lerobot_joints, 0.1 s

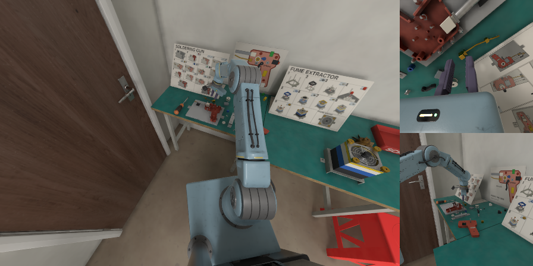R joints 9 60 8 60 -12 65 28, 744 -27 75, 10 20 -98, 80 57 19, 23. Torso joints 511. Head -9 55. Camera 11 174 688, 57 -8 -82, -15 -99 0
{"j1.pos": 9.3, "j2.pos": 60.1, "j3.pos": 8.4, "j4.pos": 60.4, "j5.pos": -12.0, "j6.pos": 64.9, "j7.pos": 28.0, "grip.pos": 32, "t1.pos": 510.9, "pan.pos": -8.5, "tilt.pos": 55.0}

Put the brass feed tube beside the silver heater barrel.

{"j1.pos": 6.3, "j2.pos": 63.5, "j3.pos": 5.9, "j4.pos": 53.0, "j5.pos": -21.4, "j6.pos": 73.2, "j7.pos": 17.0, "grip.pos": 32, "t1.pos": 510.9, "pan.pos": -8.6, "tilt.pos": 55.0}
